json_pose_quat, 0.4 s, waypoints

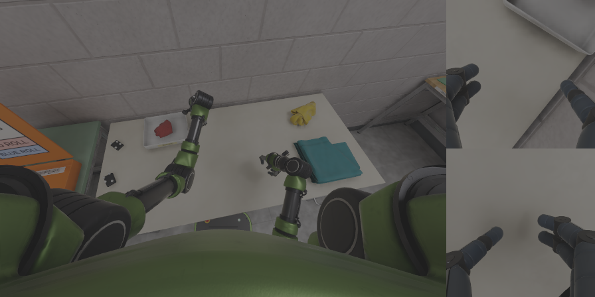R 383 -234 894, 16 2 -99, -74 -66 -13, 43, tips 0 -30 145, 12 29 147, -12 29 147. L 674 149 952, 12 8 -99, 81 57 15, 100, tips 0 59 146, 12 -58 147, -12 -58 147. Base. Head 0 62. Camera 98 1 1645, 47 0 -88, 0 -100 0
{"right": {"position": [0.383, -0.234, 0.894], "rotation": [0.042, -0.910, 0.408, -0.068], "gripper": 0.043, "thumb": [0.000, -0.030, 0.145], "index": [0.012, 0.029, 0.147], "middle": [-0.012, 0.029, 0.147]}, "left": {"position": [0.674, 0.149, 0.952], "rotation": [0.033, 0.461, 0.884, 0.065], "gripper": 0.100, "thumb": [0.000, 0.059, 0.146], "index": [0.012, -0.058, 0.147], "middle": [-0.012, -0.058, 0.147]}, "base": [0.000, 0.000, 0.000], "head": [0.000, 1.082]}

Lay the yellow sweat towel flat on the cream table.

{"right": {"position": [0.383, -0.235, 0.894], "rotation": [0.043, -0.910, 0.408, -0.067], "gripper": 0.042, "thumb": [0.000, -0.031, 0.145], "middle": [-0.012, 0.029, 0.146]}, "left": {"position": [0.674, 0.148, 0.952], "rotation": [0.033, 0.461, 0.884, 0.066], "middle": [-0.012, -0.059, 0.147]}, "base": [0.020, -0.118, 0.000]}
